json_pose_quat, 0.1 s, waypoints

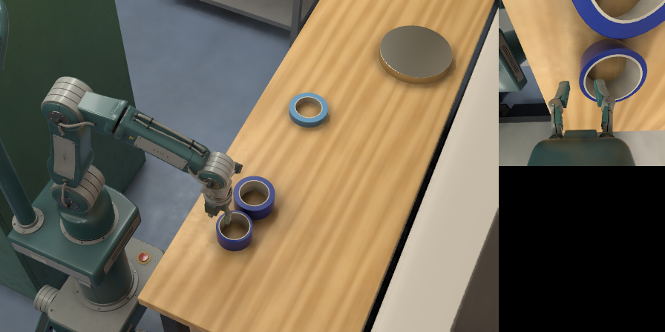R 70 -397 63, 0 -1 -100, 0 -100 1, 33. Base. Camera -717 -837 1570, 52 24 -82, 42 -91 1
{"arm": {"position": [0.070, -0.397, 0.063], "rotation": [0.003, 1.000, 0.001, 0.000], "gripper": 0.033}, "base": [0.000, 0.000, 0.000]}

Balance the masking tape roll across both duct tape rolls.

{"arm": {"position": [0.098, -0.398, 0.092], "rotation": [0.001, 1.000, 0.000, 0.001], "gripper": 0.041}}
